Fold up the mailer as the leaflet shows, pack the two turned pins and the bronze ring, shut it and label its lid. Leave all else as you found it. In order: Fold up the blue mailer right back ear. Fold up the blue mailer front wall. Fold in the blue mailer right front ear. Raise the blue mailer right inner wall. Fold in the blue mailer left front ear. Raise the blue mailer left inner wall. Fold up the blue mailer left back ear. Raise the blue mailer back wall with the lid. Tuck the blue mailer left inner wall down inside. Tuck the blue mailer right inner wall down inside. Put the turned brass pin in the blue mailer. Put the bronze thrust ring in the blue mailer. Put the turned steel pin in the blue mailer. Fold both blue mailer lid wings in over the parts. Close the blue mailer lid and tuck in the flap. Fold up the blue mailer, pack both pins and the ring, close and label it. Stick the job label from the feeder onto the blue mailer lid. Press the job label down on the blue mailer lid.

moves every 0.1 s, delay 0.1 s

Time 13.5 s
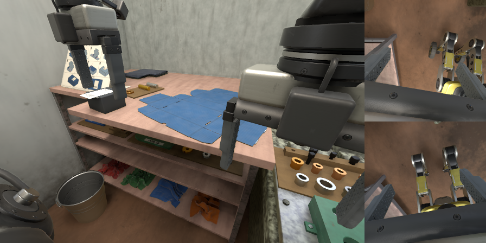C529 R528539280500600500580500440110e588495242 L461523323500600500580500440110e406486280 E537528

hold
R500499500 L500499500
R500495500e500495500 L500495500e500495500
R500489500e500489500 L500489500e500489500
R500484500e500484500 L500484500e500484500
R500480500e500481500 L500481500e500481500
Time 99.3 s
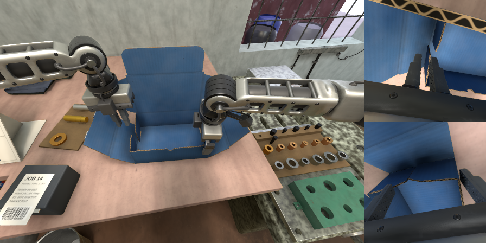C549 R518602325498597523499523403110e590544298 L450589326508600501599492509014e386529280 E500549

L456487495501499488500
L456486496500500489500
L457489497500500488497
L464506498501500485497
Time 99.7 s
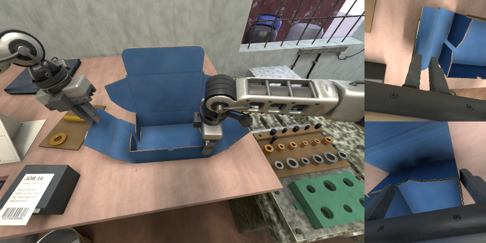C549 R518602325498597523499523403110e590544298 L431582324526597502596474508014e376530261 E500549

L474524499501500483500
L496535501501500483500
L516536503501500484510
L525519503501500488500
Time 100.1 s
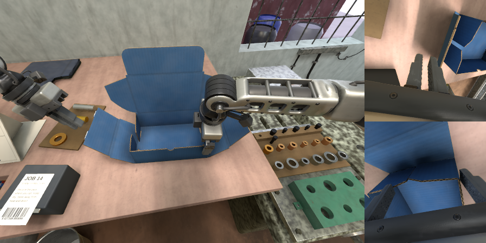C549 R518602325498597523499523403110e590544298 L424592323549587504587451508011e373534255 E500549

L524498503501500492530
L526486504
L530485504500500499521
L533488504e505498515
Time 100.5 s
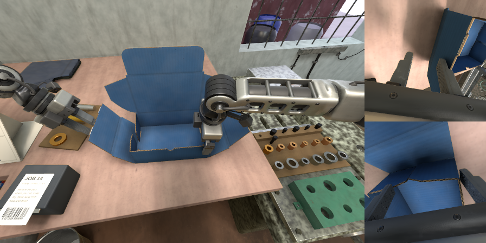C549 R518602325498597523499523403110e590544298 L435591324557582505582443507056e374534258 E500549

L535494505500500500520e507497519
L536501505
L536506504
L531510503
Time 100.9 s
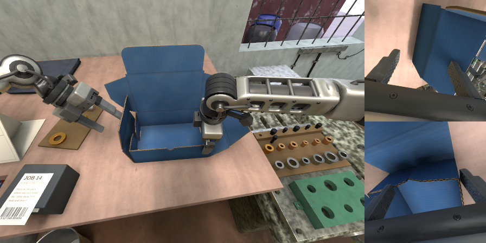C549 R518602325498597523499523403110e590544298 L450588326557582505582443507082e378534266 E500549

L524512503499500500489
L520512503499500502500
L518512503500500503500
L512508502
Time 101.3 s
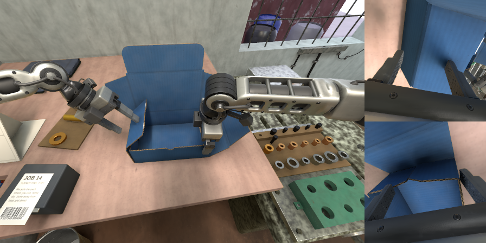C549 R518602325498597523499523403110e590544298 L460593326556583505582444508071e382535273 E500549

L505504501
L501502501499500501500
L501502501
hold
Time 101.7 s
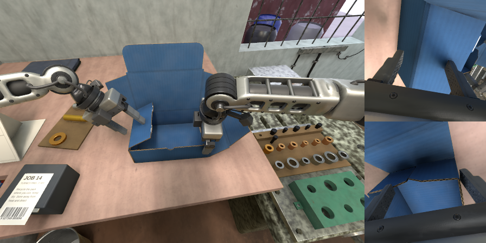C549 R518602325498597523499523403110e590544298 L462594326555584505583445508071e382535274 E500549

hold
L504506502500500504500
L508510502500500508494
R502514497 L508513502502499513500
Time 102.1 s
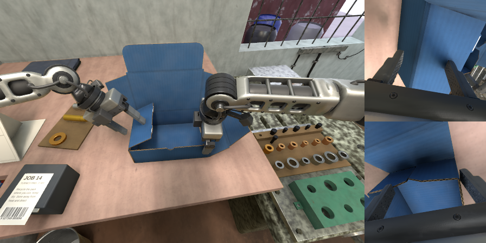C549 R518602325498597523499523403110e590544298 L463595327552585505585448508069e384535276 E500549

L505516501505498516500
R502515497 L503517501508498517500
L500518501509497517494
L497518501510497516500e511496513
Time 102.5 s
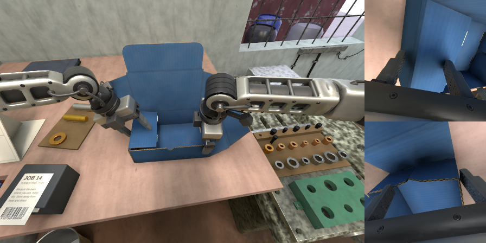C549 R518602325498597523499523403110e590544298 L466600327532594514594467507059e389534283 E500549

L495518501510497515491
L494517501511497515500
L494518501512497514491
L494517501512498512500
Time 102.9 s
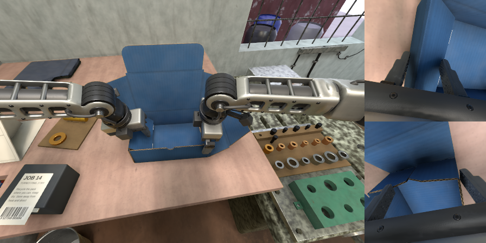C549 R518602325498597523499523403110e590544298 L464607326510595531599487507042e394535287 E500549

L493515502510498511490
L493508502506498508500
L491503501501498506490
L490500501499499505488
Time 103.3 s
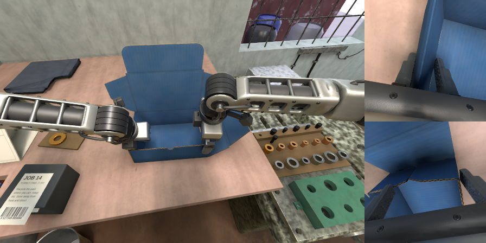C549 R518602325497597523499523403110e590544298 L462611326497590543600499509026e396537290 E500549

L490498501499499504490
R503515497 L491499501499499503490
L494503501499499502491
L494509501
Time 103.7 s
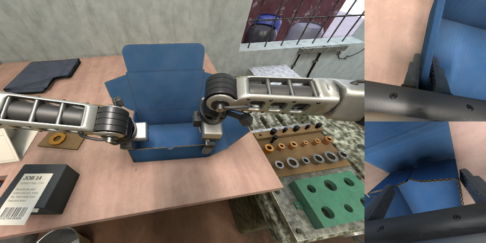C549 R518602325497597523499523403110e590544298 L460610326495590542600502509013e396536290 E500549

L495513501499499502495
L495515501
L495520501
L494523501
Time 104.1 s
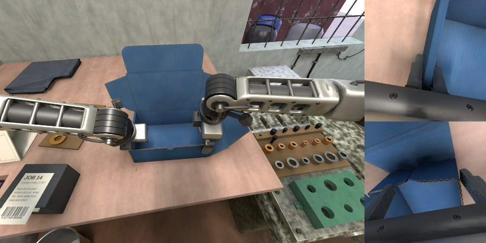C549 R518602325497597524499524403110e590544298 L460612327496590543600501509010e396538290 E500549

L493525500
L493525501
L493524501499499503504
hold
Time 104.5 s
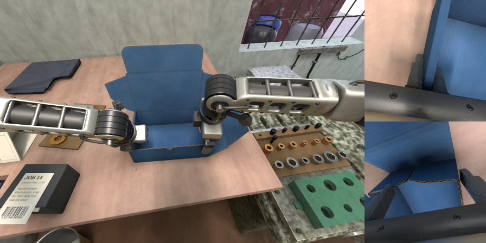C549 R518602326497597524499524403110e590544299 L459613327495591542600501509010e396538290 E500549

hold
L494521502501499502497
hold
L494520503
